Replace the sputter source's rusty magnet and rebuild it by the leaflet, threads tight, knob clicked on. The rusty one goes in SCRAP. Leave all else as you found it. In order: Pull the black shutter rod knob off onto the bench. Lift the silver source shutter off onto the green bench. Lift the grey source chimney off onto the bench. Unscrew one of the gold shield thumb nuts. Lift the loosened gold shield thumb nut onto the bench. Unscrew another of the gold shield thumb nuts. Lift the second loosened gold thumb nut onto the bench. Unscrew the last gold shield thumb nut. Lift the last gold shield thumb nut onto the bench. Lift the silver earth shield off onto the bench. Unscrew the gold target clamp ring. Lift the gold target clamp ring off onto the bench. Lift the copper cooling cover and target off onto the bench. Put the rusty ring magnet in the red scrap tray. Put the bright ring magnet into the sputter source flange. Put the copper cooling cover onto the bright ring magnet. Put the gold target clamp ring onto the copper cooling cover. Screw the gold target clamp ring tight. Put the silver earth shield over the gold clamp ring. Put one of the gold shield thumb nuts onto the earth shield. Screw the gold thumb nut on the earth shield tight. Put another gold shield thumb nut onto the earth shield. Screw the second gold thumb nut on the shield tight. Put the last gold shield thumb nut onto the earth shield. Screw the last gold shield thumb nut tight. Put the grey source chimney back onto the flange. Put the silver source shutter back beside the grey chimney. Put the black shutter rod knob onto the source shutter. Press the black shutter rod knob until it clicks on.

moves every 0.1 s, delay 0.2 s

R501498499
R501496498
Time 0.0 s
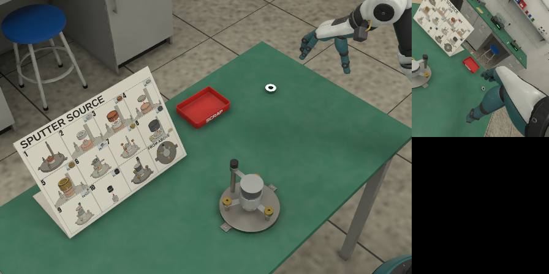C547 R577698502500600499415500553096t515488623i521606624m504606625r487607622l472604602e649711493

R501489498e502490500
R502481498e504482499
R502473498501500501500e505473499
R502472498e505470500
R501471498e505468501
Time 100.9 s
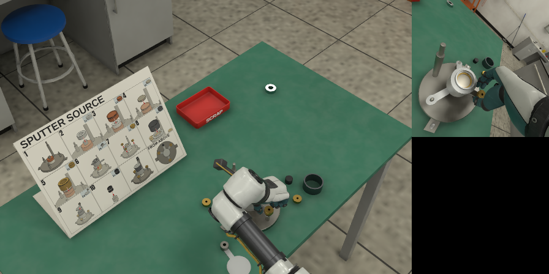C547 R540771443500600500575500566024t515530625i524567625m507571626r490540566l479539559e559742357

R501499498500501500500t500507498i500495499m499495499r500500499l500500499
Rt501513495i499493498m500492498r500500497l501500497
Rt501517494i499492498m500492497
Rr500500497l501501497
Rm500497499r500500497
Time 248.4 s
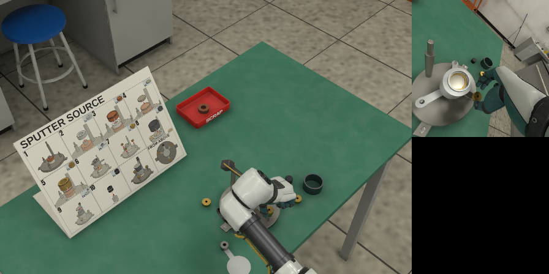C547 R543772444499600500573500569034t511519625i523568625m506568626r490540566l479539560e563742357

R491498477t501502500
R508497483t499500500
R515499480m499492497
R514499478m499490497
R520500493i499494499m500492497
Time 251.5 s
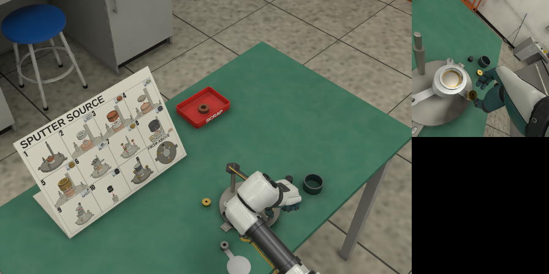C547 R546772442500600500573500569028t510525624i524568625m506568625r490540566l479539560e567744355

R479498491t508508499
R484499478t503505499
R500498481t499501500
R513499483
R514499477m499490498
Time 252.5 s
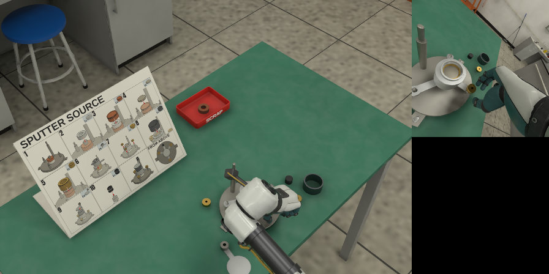C547 R547772438500600501573500569027t515525624i524568625m506566625r490540566l479539560e567745352

R483498519t503501500i500501500
R483498511t507504500
R479499490t507508500
R485500477
R501498481t500501500
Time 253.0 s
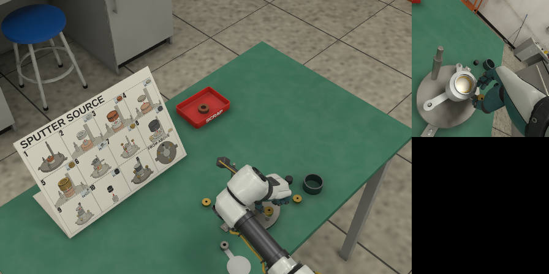C547 R540772445500600500573500569029t515524624i523568625m506568625r490540566l479539560e560741358

R513499483
R514499477t498499500m499490498
R516499484t499499500m499490498
R523499504i498491499m500496499
R517498518i499491498m500501500
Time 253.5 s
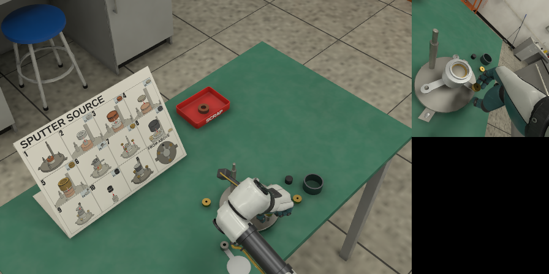C547 R542772436499600501573500569031t515526624i525577626m506568625r490540566l479539560e563745352

R498498518i500498500
R484499516i500501500m500502501
R483498519
R484498511t507504500
R480499490t506508499
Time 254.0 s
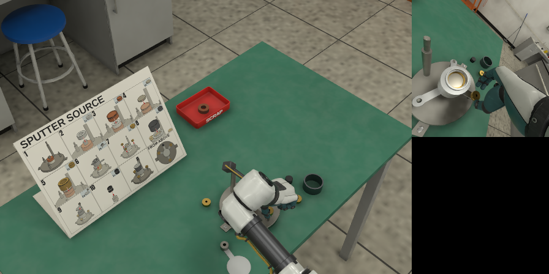C547 R544772443499600500573500569032t510520625i523568625m506568625r490540566l479539560e564743356

R484499477
R501498481t500501500
R513499483t499499500m499494498
R514499478m499490497
R516499484m499490497
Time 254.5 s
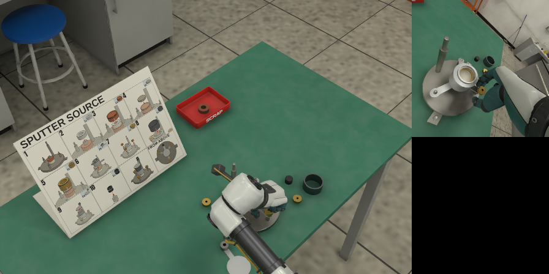C547 R539772440500600501573500569031t516526624i523569625m507576627r490540566l479539560e559743354

R523499503i499491499
R517498518i499490499m500501500
R499498519i500497500m500503501
R484499516i500501500
R483498519
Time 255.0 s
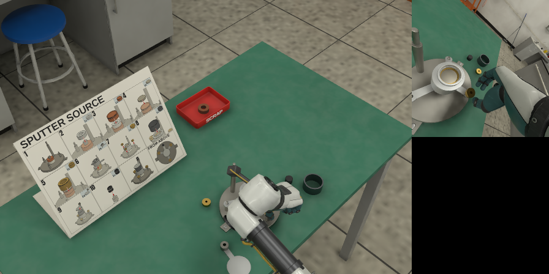C547 R547772440499600500573500569026t515525624i524566625m506567624r490540566l479539560e568744354

R484498511t506504500
R480499490t506507500
R485499477t502504500
R501497481t500501500
R512499484m500494499
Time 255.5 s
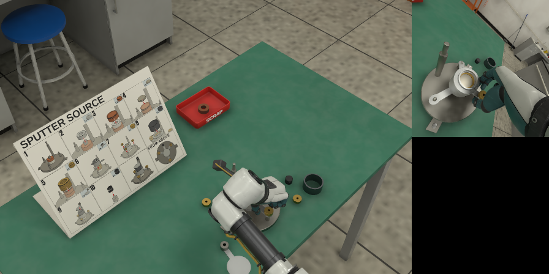C547 R538773443499600500573500569029t516525624i524568625m506570626r490540566l479539560e559742357

R511499481t499499500m499490498
R512499488m499490497
R521500505i498493499m499492497
R519499516i497489498m500499499
R502498514i499496500m500502501
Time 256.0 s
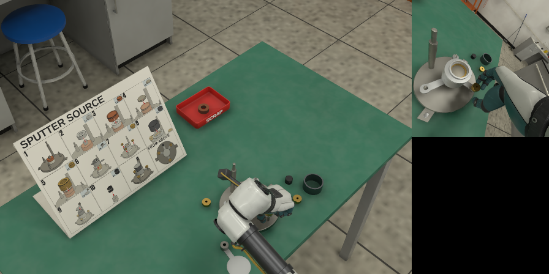C547 R543772437499600501573500569029t515525624i525574626m506566625r490540566l479539560e563745352

R489498512i500500501m500503501
R489498515t503504500m500502501
R494497515t504505500i500501500
R498497510t507509499
Rt504510498
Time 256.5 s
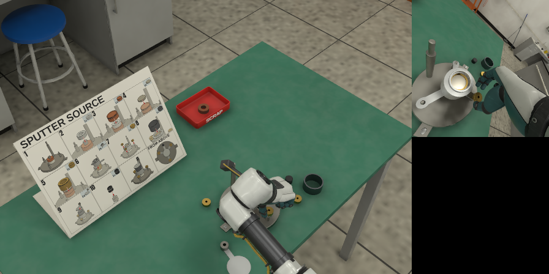C547 R543772445499600500573500569034t512518625i524568626m506568625r490540566l479539560e563742357

Rt502508499
Rt500506499
R493498491
R480499480t498503499
R482499477t497501500
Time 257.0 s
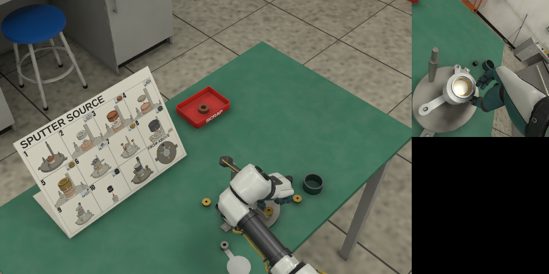C547 R543772447499600501573500569026t518527624i523568626m506568625r490540566l479539560e562741359

R499498484t498497501
R510499486t499496501m500493498
R511500481m499489498
R511500485m499489497
R516500496t500499500i497494499m499489497
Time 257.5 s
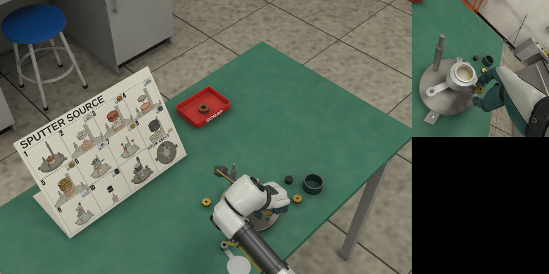C547 R540772439499600502572500569031t515527624i525571626m507575627r490540566l479539560e561744353

R514499504499497499500i496490498m500493498
R506499507499490500500i498492498m500501500
R499500505500486500500i500499500m500504501
R496499503500484500500
R496498502500483500500i501502501
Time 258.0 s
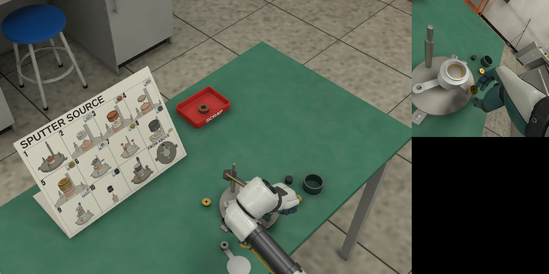C547 R545773439500600500566500575025t515526624i523566625m506565624r490540566l479539560e567745352

R496499501500483500500
R496499501501483500500t500505500i500495500m500496500
R496499501501483500500i500494500
R497498501500487500500t500505500i500493500m500496500
Rt500499500i500500499m500496500
